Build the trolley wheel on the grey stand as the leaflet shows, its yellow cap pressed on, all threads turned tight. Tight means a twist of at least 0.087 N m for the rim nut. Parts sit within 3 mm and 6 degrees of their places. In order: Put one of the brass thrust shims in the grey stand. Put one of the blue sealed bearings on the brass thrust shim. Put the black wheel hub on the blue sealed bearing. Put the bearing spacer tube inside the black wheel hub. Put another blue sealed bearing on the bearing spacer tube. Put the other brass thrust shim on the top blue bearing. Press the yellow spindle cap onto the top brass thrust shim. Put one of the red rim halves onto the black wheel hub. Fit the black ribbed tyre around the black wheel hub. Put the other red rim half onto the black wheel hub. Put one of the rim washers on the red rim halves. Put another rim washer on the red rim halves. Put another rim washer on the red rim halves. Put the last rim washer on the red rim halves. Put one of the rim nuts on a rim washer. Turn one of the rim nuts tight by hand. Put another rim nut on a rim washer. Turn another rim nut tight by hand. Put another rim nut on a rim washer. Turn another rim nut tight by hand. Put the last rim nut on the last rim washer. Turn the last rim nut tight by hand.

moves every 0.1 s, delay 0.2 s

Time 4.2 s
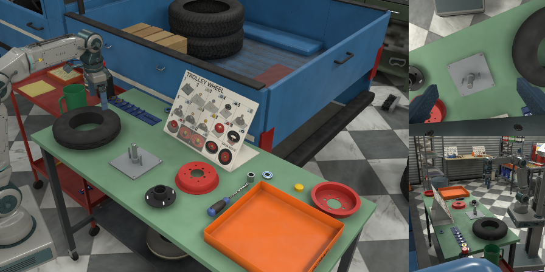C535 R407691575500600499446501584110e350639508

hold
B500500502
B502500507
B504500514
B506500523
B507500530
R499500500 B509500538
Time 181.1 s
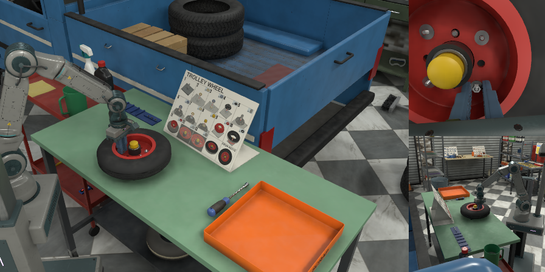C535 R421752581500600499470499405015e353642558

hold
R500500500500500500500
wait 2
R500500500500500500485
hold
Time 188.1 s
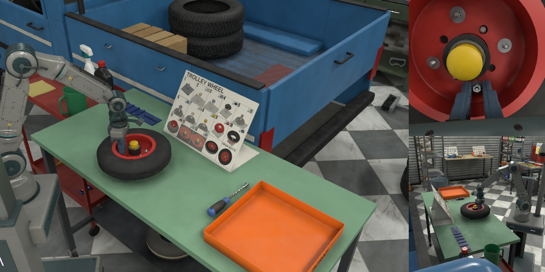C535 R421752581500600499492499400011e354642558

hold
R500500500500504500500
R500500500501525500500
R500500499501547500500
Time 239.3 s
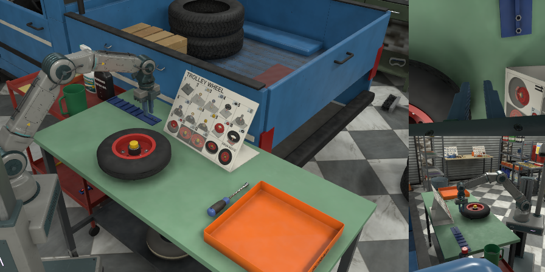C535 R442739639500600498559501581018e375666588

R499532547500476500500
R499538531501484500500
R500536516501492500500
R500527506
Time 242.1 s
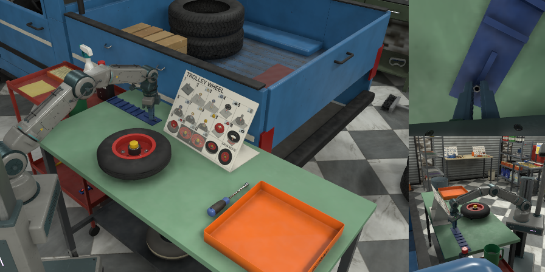C535 R442764664500600499518501598009e382686601

R499453492500490500500
R498454485500481500500
R497463478500472500500
R495477472500464500500
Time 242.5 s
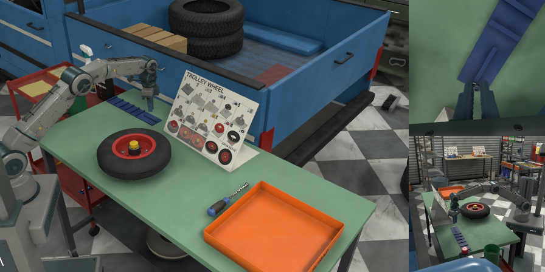C535 R441746660501600500499500600009e381679597

R495487468500459500500
R495493467499457500500
R496494467499457500500
R495494467500457500500e498479468
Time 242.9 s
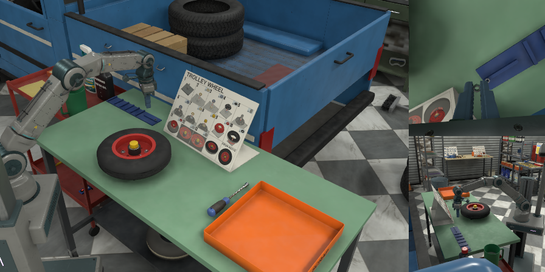C535 R440740649501600500452500588009e379667586

R495494466500457500500e498480467
R495494466500457500500
R495494467500457500500
R495494467500457500500
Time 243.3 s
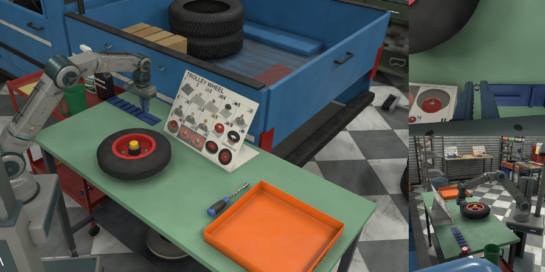C535 R438738633500600501407500538009e378659573

R495494466500456500500
R495495467500456500500
R495495467499457500500
R495494466499457500500
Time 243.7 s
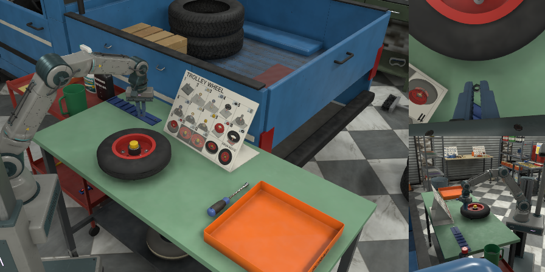C535 R436736621500600501401500485009e375653562

R495494466500457500500e492490473
R496494466500457500500e492491473
R496495467500457500500
R496500469499459500500
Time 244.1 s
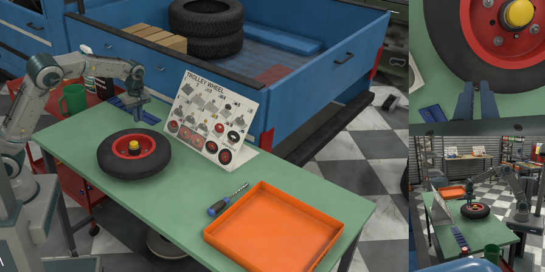C535 R434734607499600500427500431009e372649551

R496506471499462500500
R497517477500471500500
R498525484500480500500
R499525492500489500500
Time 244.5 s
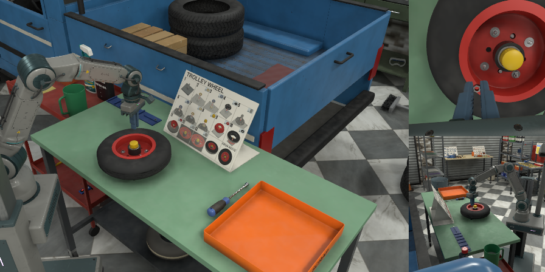C535 R433738595499600500474499403009e369647544

R499518498
R499509500
hold
hold
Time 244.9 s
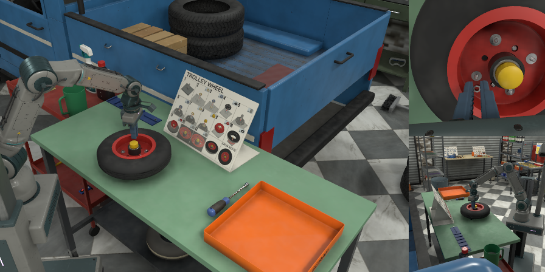C535 R432744594499600499481499402009e371648543

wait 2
R501506500
R501512500
R501516500500499500500
R500514500
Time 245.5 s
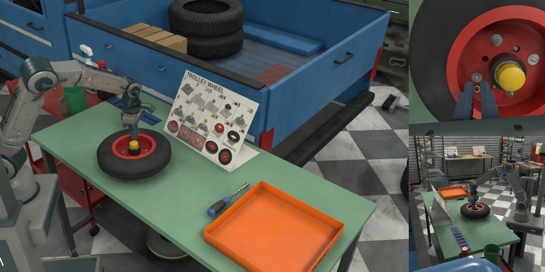C535 R433746594499600499481499402009e373649544

R500510500
R500507500
R500505500
R500505499
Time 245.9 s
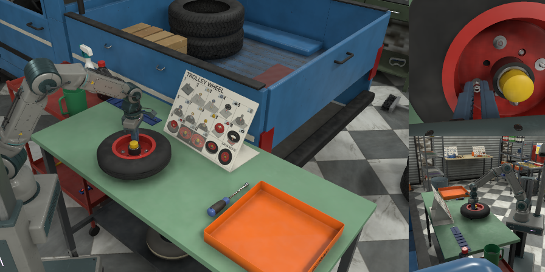C535 R433751594499600499481499402009e374650544

hold
hold
R500501500500524500500
R500501500500547500500
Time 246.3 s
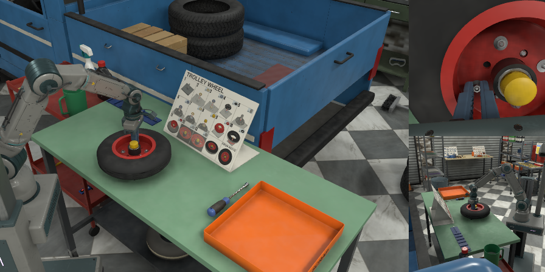C535 R433752594499600499481499402009e375650544

R500501500499560500500e493497511
R500501500499560500500
R500501500500560500500
R500501500500560500500
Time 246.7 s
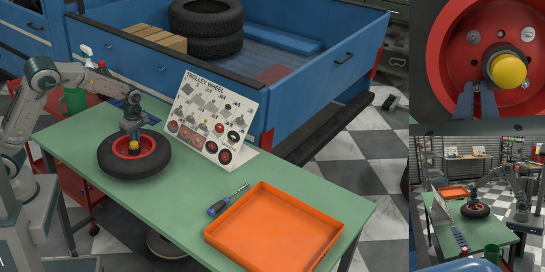C535 R433752594499600499415499448009e372649548

R500501500500560500500
R500501500500560500500
R501501500500560500500
R501501500500560500500e497500509
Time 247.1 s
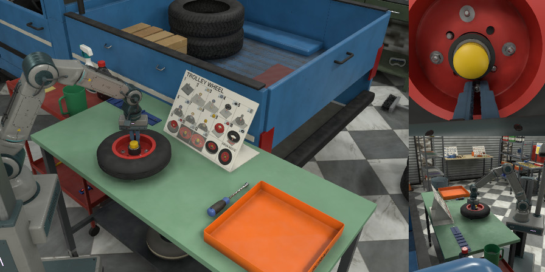C535 R433752594500600500402500519009e369648553

R501501500500560500500
R501501500500560500500
R501501500500560500500
R501501500500560500500
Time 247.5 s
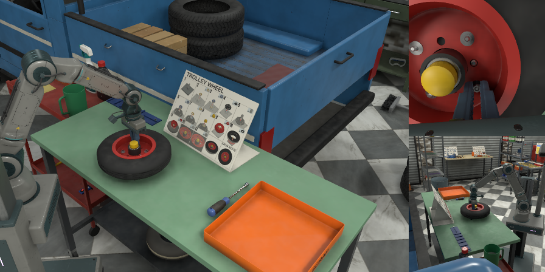C535 R433752594500600500449500586009e367647557

R501501500500560500500
R501501500500560500500
R501501500500560500500
R501501499500560500500e497500507
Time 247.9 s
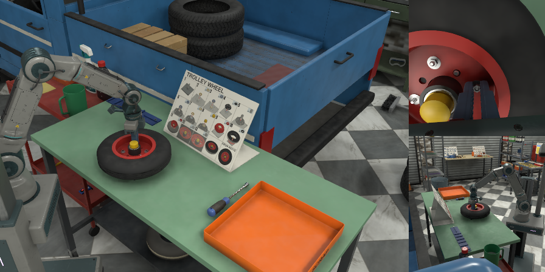C535 R432752594500600499531501595009e365648562

R501501499500560499500
R501501499500560499500
R501501499500560500500
R501501499500560500500
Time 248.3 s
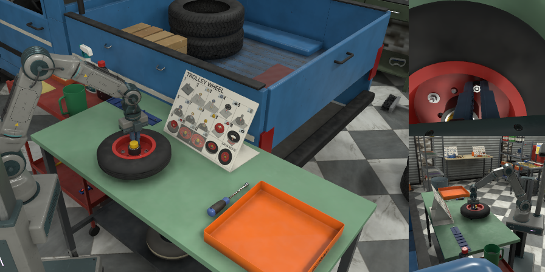C535 R432752594500600499591500541009e363648566

R500501499500560500500
R500501499500556500500
R500501499499536500500
R500501499499515500510
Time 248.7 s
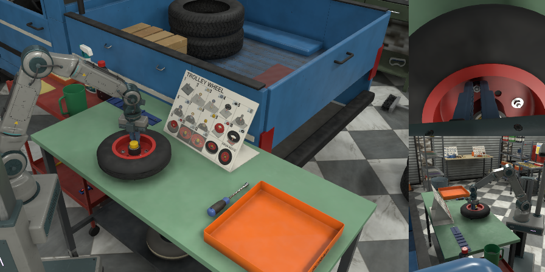C535 R432752594500600500592500460009e360648571

R500501499500503500506
R500501500500496500500
R500500501500475500500e504499492
R500500501500453500500
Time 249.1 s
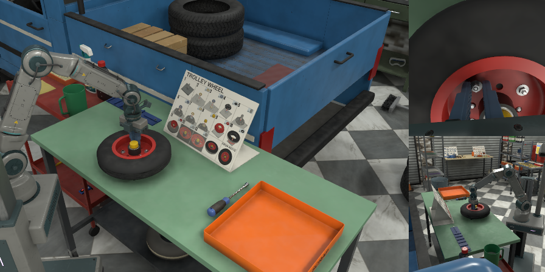C535 R433752594500600499588500452015e360648571

R501500499500441500500
R500500500500438500500
R500500501500438500500
R500500500500438500500
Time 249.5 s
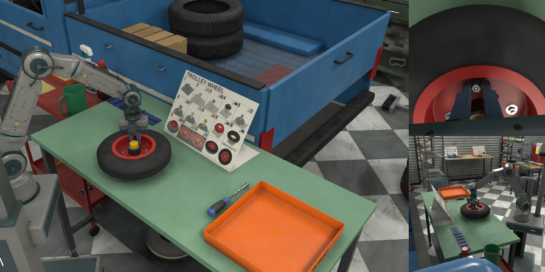C535 R433752594500600499598501521015e363648567

R500500499500438500500
R500500500500438500500e506499486
R500500500500438500500
R500500500500438500500
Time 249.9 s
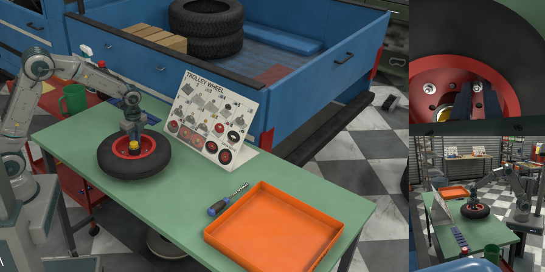C535 R433752594500600499537501593015e365648563

R500500501500438501500
R500500500500438501500
R500500500500438500500
R499500500500438500500
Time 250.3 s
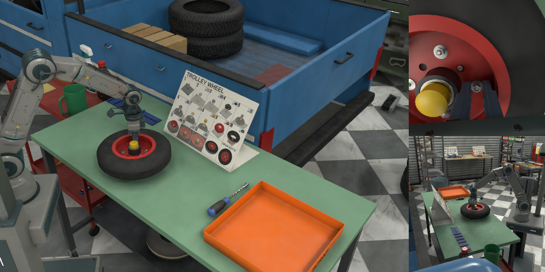C535 R433753594499600499452500588015e367648558

R499500500500438500500e506501487
R500500500500438500500
R500500499500438500500
R500500500500438500500
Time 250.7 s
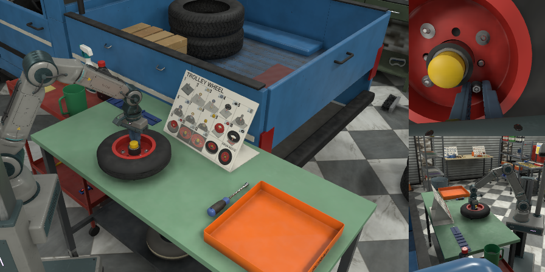C535 R433753594499600499405500530015e369648554

R500500500500438500500
R500500500500438500500
R499500500500438500500e508503485
R500500500500438500500
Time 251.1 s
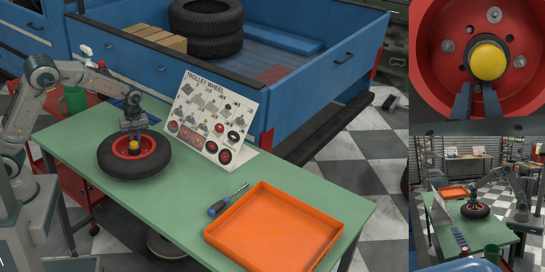C535 R433752594500600499416499446015e372649550

R500500499500438500500
R500500500500442500500
R500500500500462500500
hold
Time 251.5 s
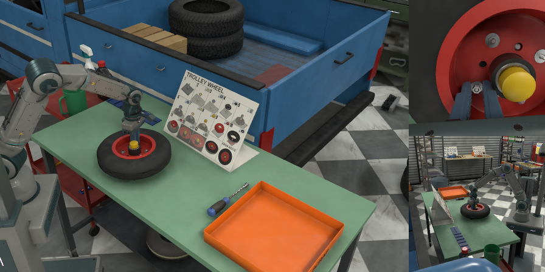C535 R432753594500600499485499401015e375650544

hold
hold
R500500500500500500485
hold
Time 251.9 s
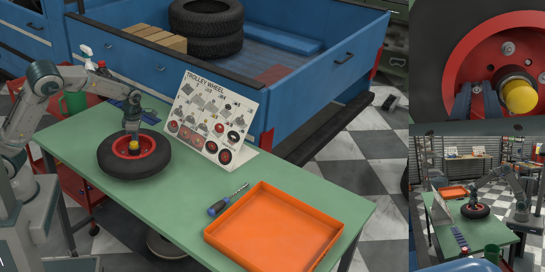C535 R433753594500600499498499400015e376651543

hold
hold
R499500500500514500500
R499500500500537500500
R499500500500555500500
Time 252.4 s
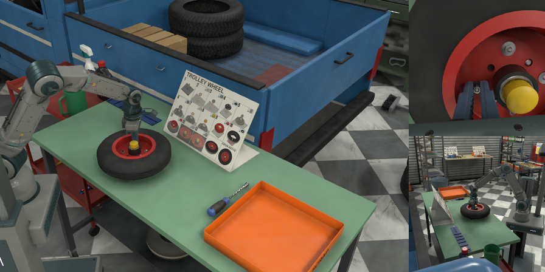C535 R433753594500600499493499400009e376651543

R500500500500561500500e494497511
R500500500500562500500
R500500501501562500500
R500500501500562500500
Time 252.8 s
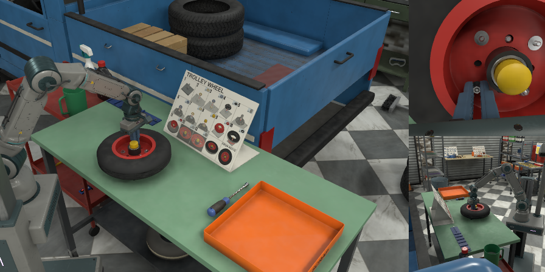C535 R433753594500600499423499437009e373649548

R500500501500562500500
R500500501500562500500
R501500501500562500500
R501500501500561500500
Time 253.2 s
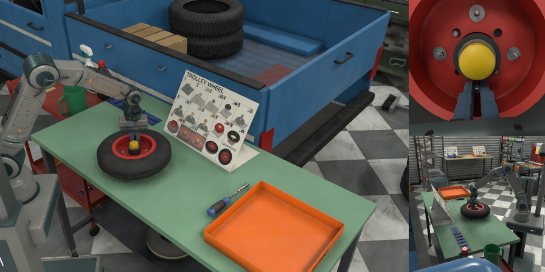C535 R433753594499600499400500508009e369648554

R501499500500561500500e495499508
R501500500500562499500
R501500500500562499500
R501500500500562499500
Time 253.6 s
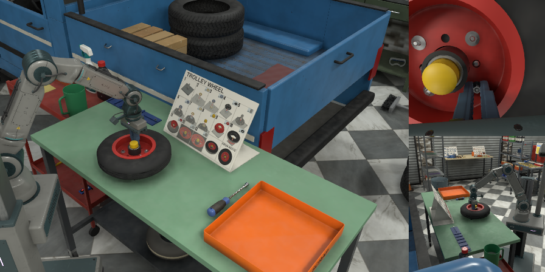C535 R432753594499600499441500581009e367648558

R501500500500562500500
R501500500500562500500
R501500500500562500500e496500508
R501500500500562500500
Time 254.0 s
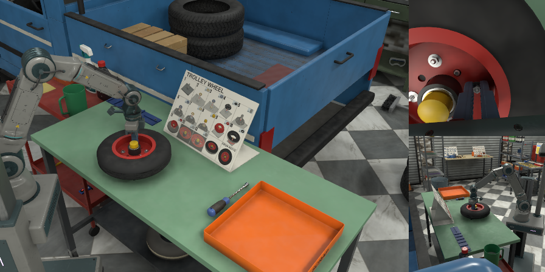C535 R432753594500600499525501597009e365648563

R501500499500562500500
R501500499500562499500
R501500499500562499500
R500500499500562500500
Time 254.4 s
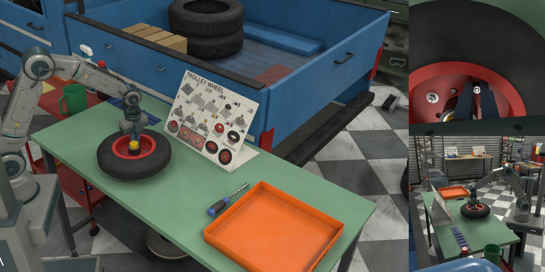C535 R432753594499600499590501544009e363648567

R500500499499562500500e496502510
R500500499499549500500
R500500499500526500500
R500500499500508500510
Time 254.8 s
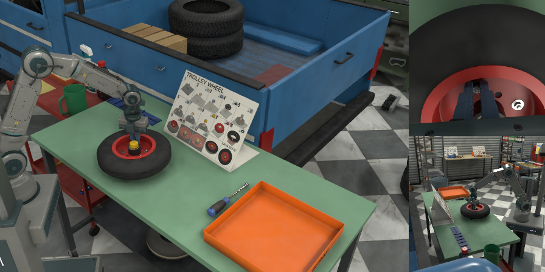C535 R433753594499600499592500460009e361649571

R500500499500501500506
hold
hold
R500499500500486500500
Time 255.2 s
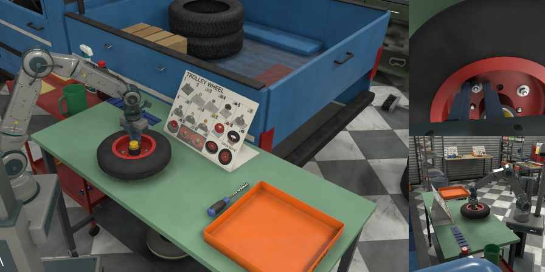C535 R433753594499600500585500448015e361649571

R500499500500463500500
R500499500500446500500
R500500500500439500500
R500500500500438500500
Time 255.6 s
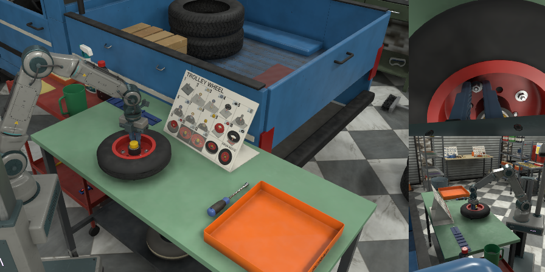C535 R433752594499600499598501478015e362648569

R500500500500438500500
R500499500500438500500
R500500501500438500500e506499486
R500500500500438500500
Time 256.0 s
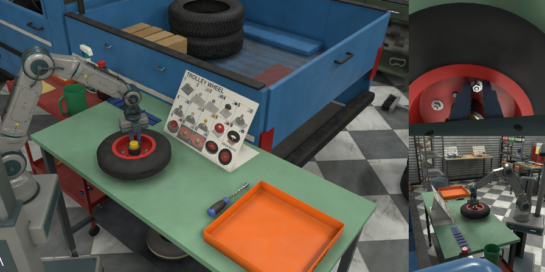C535 R433752594500600499580501560015e363648565

R500500500500438500500
R500500500500438500500
R500500501500438500500
R500500500500438500500
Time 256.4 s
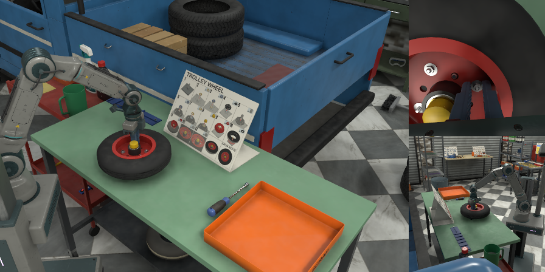C535 R433752594500600499505501600015e366648560

R500500500500438500500
R499500500500438500500
R500500500500438500500e508502487
R500500500500438500500
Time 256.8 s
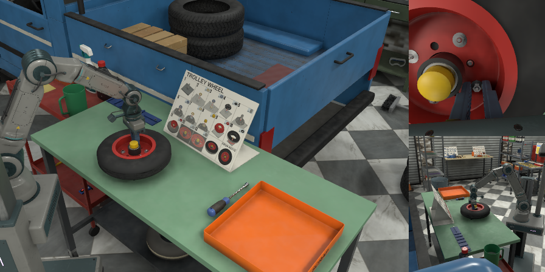C535 R433752594500600500420500560015e368648556

R500500500500438500500
R499500500500438500500
R499500500500438500500
R500500500500438500500e509503486
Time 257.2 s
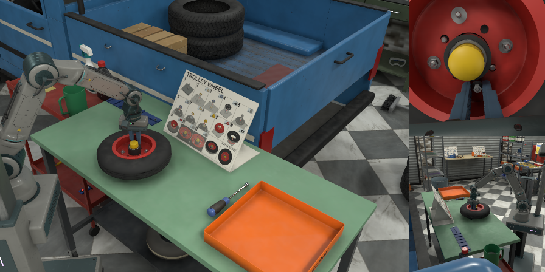C535 R433752594500600500401500487015e371648551

R500500500500438500500
R500500499500438500500
R500500500500438500500
R500500500500451500500
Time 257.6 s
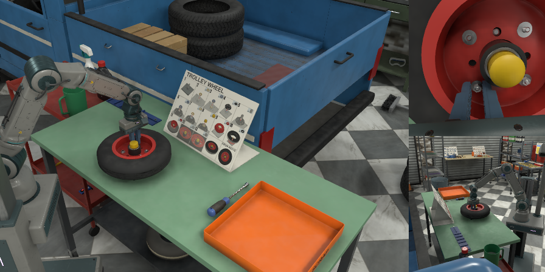C535 R433752594499600499446499416015e374650546

R500500500500475500500
R499500500500493500500
hold
hold
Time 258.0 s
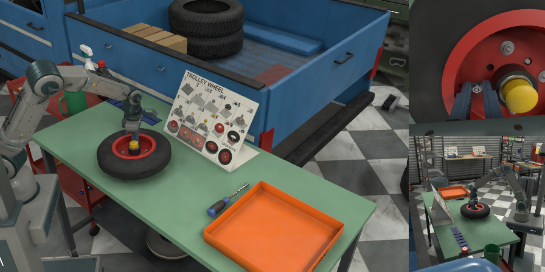C535 R433752594499600499498499400015e376651543

R500500500500500500485
hold
hold
hold
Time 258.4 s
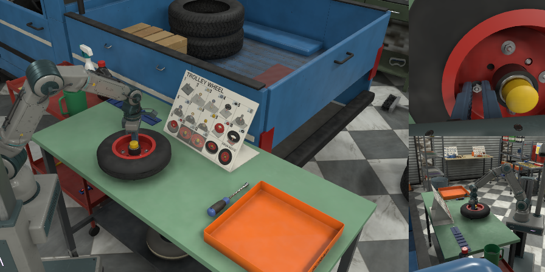C535 R433752594499600499499499400009e376651543

R500500500500513500500
R501500500500537500500
R501500500500555500500
R501500500500561499500e492496512
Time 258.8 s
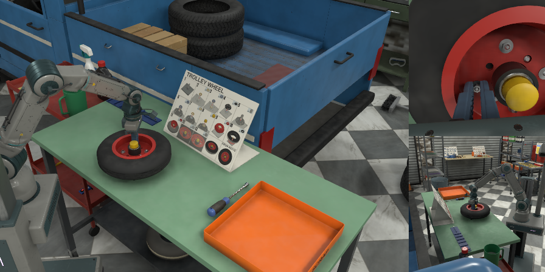C535 R433753594499600499477499403009e375650545

R501500500499562499500
R501500500499562500500
R501500500500562500500
R501499500500562500500
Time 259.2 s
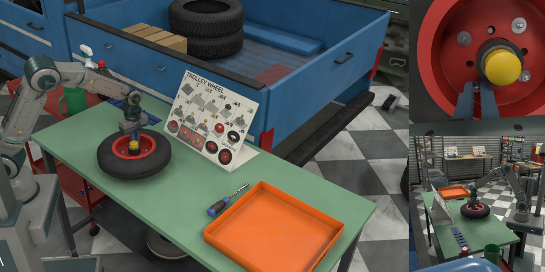C535 R433753594499600499406499465009e372649550

R501500500500562500500
R500500500499562500500e495499509
R500500500499562500500
R500500500500562500500
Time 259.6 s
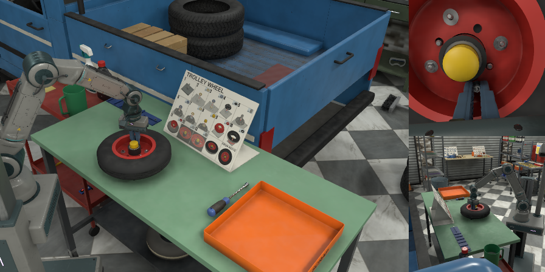C535 R433753594500600499408500539009e369648555

R501499500500562500500
R501500500500562500500
R501500500500562500500
R500500500500562500500
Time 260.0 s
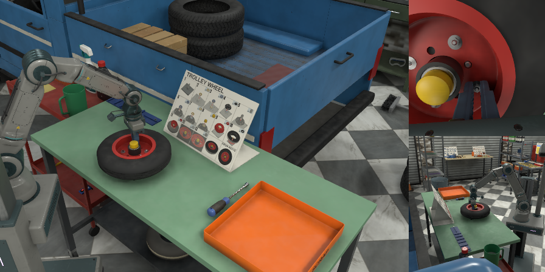C535 R433753594499600499471500596009e367648559

R500500500500562500500
R500500500499562500500e496500508
R500500500499562500500
R501499500500562500500
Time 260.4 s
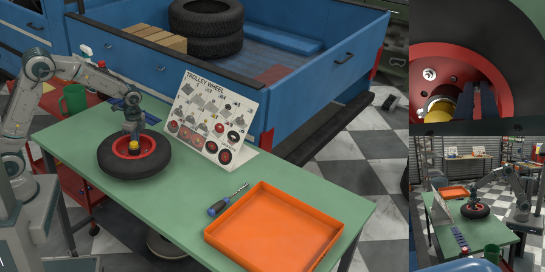C535 R433753594499600499555501584009e364648563

R500499500500562499500
R500500500500562499500
R501500500500562500500
R501500500500562500500
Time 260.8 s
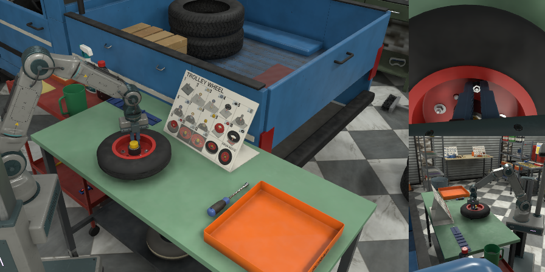C535 R432753594500600499599500512009e362648568

R501500500500549500500
R501500500500525499500
R501499500500507499510
R501499500500501500506
